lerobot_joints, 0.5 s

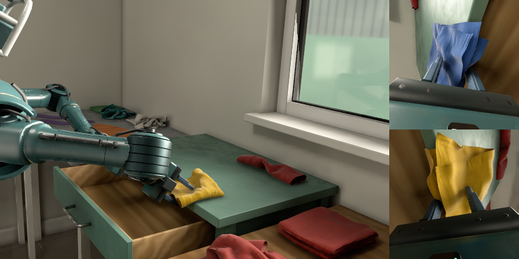R joints 90 46 -112 118 -156 65 5, 547 -173 818, 78 1 -63, 63 0 78, 49. L joints 86 28 -110 113 19 -79 15, 543 79 819, 84 1 -54, -54 0 -84, 50. Torso joints 285. Base. Camera -68 -1109 1291, 55 80 -24, 83 -56 4
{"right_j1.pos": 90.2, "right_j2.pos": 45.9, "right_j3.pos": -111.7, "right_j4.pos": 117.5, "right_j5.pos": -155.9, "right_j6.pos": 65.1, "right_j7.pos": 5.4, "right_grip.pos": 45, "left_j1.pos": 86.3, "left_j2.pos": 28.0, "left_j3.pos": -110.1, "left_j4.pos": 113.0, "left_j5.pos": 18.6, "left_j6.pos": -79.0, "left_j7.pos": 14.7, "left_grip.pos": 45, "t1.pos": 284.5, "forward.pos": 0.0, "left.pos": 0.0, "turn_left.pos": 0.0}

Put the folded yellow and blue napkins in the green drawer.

{"right_j1.pos": 91.1, "right_j2.pos": 47.2, "right_j3.pos": -110.8, "right_j4.pos": 121.3, "right_j5.pos": -157.9, "right_j6.pos": 68.4, "right_j7.pos": 5.9, "right_grip.pos": 26, "left_j1.pos": 86.9, "left_j2.pos": 28.2, "left_j3.pos": -109.7, "left_j4.pos": 116.1, "left_j5.pos": 16.2, "left_j6.pos": -83.0, "left_j7.pos": 15.6, "left_grip.pos": 29, "t1.pos": 288.9, "forward.pos": 0.0, "left.pos": 0.0, "turn_left.pos": 0.0}
